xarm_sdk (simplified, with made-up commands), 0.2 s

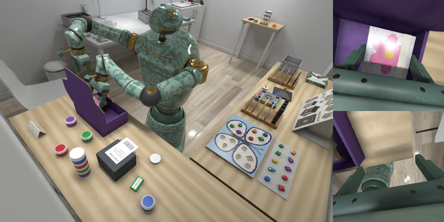R 483 -263 951, 0 0 -100, 0 -100 0, 110. L 544 -81 892, 42 0 -91, 0 -100 0, 90. Base. Camera 885 620 1496, -61 -43 -66, -65 76 10
right.set_servo_cartesian([483.4, -262.7, 950.7, -180.0, 0.0, 0.0])
right.set_gripper_position(850)
left.set_servo_cartesian([544.4, -81.1, 891.6, -180.0, -24.8, -0.1])
left.set_gripper_position(693)
base.move(0.0, 0.0, 0.0)

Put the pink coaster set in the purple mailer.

right.set_servo_cartesian([483.7, -262.9, 950.3, -180.0, 0.0, 0.0])
left.set_servo_cartesian([548.7, -82.7, 847.9, -179.4, -24.9, -0.3])
left.set_gripper_position(645)
base.move(0.0, -0.1, 0.0)
